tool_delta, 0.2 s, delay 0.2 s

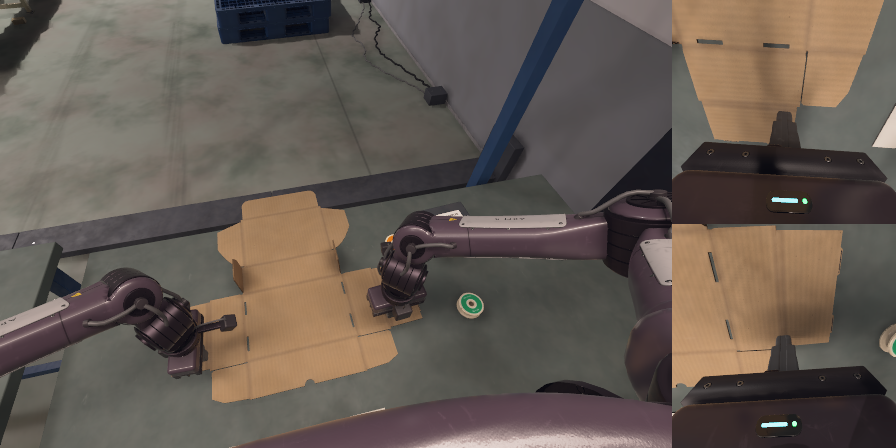R 126 723 289, 3 100 5, 96 -4 27, 0. L -283 724 192, -4 100 3, 19 3 -98, 0. Base. Head -13 53. Camera 764, 0 80 60, 100 0 0

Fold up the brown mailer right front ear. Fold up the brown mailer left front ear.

R448509504500496497501 L492552503496500503500
